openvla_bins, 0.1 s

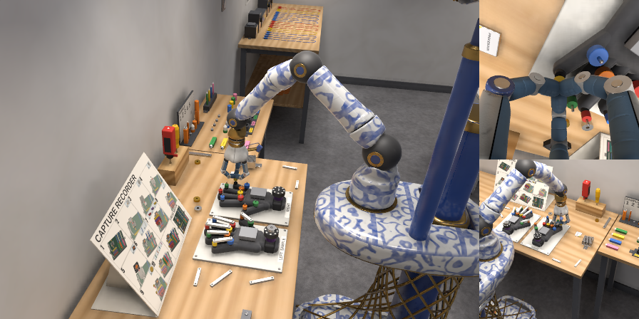R -15 69 1656, -3 84 54, -19 53 -83, 0, tips 0 -7 131, 7 4 131, -7 4 131. Base. Camera 1013, 3 -84 -54

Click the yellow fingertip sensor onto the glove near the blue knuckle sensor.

128 127 127 128 128 128 5 128 128 128 128 128 128 128 128 128 128 128 128
